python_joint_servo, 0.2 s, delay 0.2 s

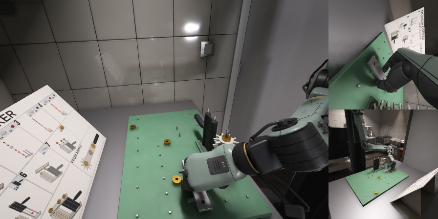R joints -40 7 87 -46 -75 25, 556 189 39, 11 -53 -84, 99 16 3, 15, tips 20 32 149, 20 80 150, 8 52 80, -13 50 71. Torso joints 816. Base. Camera 631 481 422, 2 -89 -46, -100 0 -4
arm.servo_j([-0.694, 0.125, 1.517, -0.802, -1.301, 0.434])
arm.gripper.move(0.015)
arm.move_thumb(0.020, 0.032, 0.149)
arm.move_index(0.020, 0.080, 0.150)
arm.move_middle(0.008, 0.052, 0.080)
arm.move_ring(-0.013, 0.050, 0.071)
torso.move(0.816)
base.move(0.000, 0.000, 0.000)

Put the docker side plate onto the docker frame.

arm.servo_j([-0.694, 0.131, 1.681, -0.776, -1.422, 0.310])
arm.gripper.move(0.001)
arm.move_thumb(0.020, 0.041, 0.147)
arm.move_index(0.021, 0.073, 0.149)
arm.move_middle(0.008, 0.054, 0.077)
arm.move_ring(-0.013, 0.051, 0.068)
